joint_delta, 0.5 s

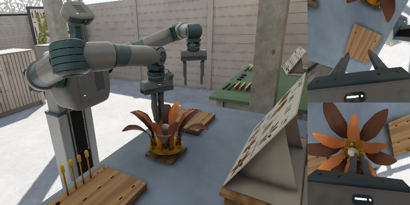R joints 108 21 -101 107 -75 81 -67, 539 -30 182, 0 0 -100, -50 -87 0, 12. L joints 121 56 -108 112 -72 91 -7, 536 328 246, 0 0 -100, -87 -50 0, 73. Torso joints 666. Base. Camera 1031 -770 578, -53 77 -34, 83 55 -5

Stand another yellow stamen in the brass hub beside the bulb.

R497499489502494488501488 B500500500
